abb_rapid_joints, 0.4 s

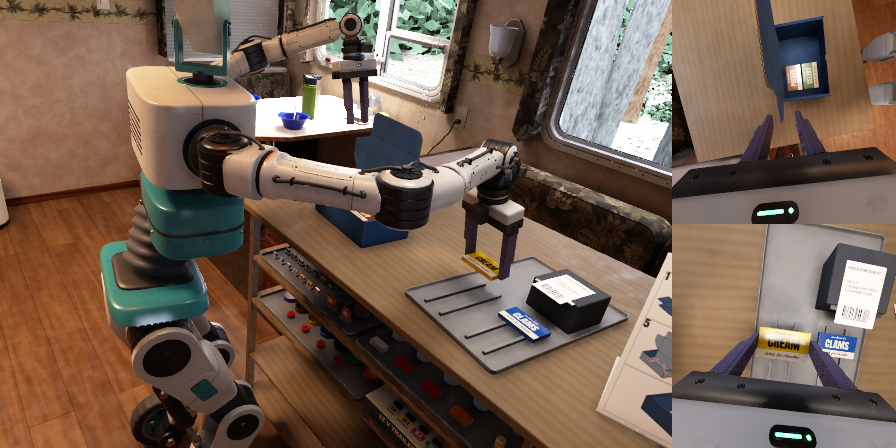R joints 94 51 -91 73 88 -80 21, 603 -372 95, 23 1 -97, 3 -100 0, 93. L joints 104 34 -78 66 103 -101 -48, 568 194 255, 7 -25 -97, -99 -10 -5, 40. Torso joints 332. Base. Camera -179 -1020 628, 45 77 -45, 88 -46 11
T_ROB_R: MoveAbsJ [94.5,51.0,-91.5,73.3,87.7,-80.4,20.6], vmax, fine, tool0;
T_ROB_R: g_MoveTo 92.9;
T_ROB_L: MoveAbsJ [104.3,33.7,-78.2,66.0,102.9,-101.0,-47.6], vmax, fine, tool0;
T_ROB_L: g_MoveTo 39.9;
Set_torso [332.3];
Set_base [0.0,0.0,0.0];

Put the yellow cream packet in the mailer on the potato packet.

T_ROB_R: MoveAbsJ [99.6,50.7,-92.5,86.6,88.6,-84.3,33.6], vmax, fine, tool0;
T_ROB_R: g_MoveTo 90.4;
T_ROB_L: MoveAbsJ [104.5,33.6,-78.1,65.9,102.9,-101.1,-47.6], vmax, fine, tool0;
Set_torso [330.8];
